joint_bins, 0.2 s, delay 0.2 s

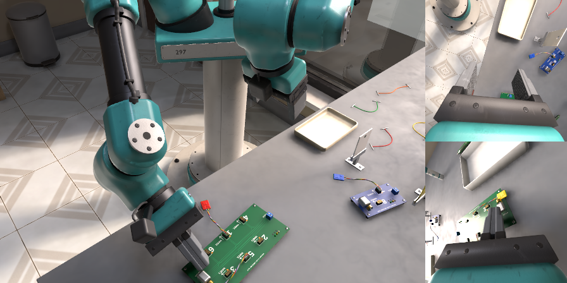R joints 2 66 55 46 29 123, 885 -160 29, 59 56 -58, 37 -83 -42, 0. L joints -17 57 66 152 -85 -18, 649 4 148, -25 26 -93, 74 67 -1, 70. Camera 1187 -171 545, -74 8 -67, 10 99 0

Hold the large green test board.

126 130 125 125 128 132 0 128 128 128 128 128 128 189
